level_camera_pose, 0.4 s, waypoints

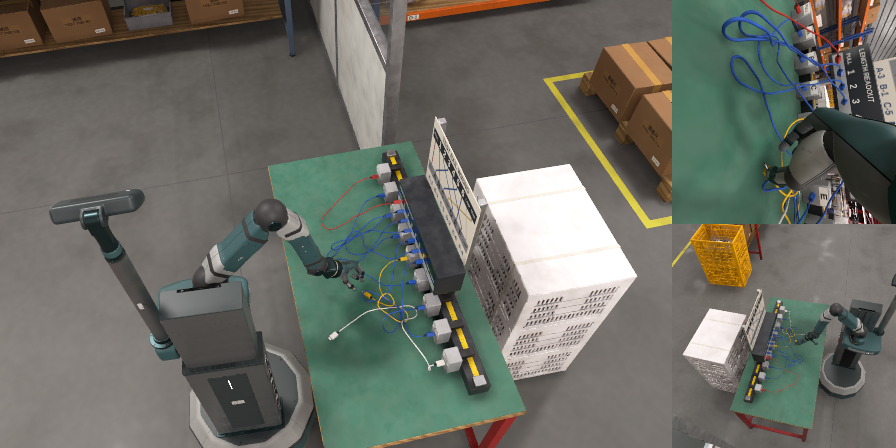R 45 1830 1105, 42 86 -30, 62 -2 79, 17, tips 15 24 124, 15 69 126, 6 43 74. Base. Camera 1874, -2 80 60, 100 2 0
R511958526542586470562498579017t500500500i500500500m500500500 B500500500

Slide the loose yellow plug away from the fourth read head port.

R515964524541586469564498577017i500501500
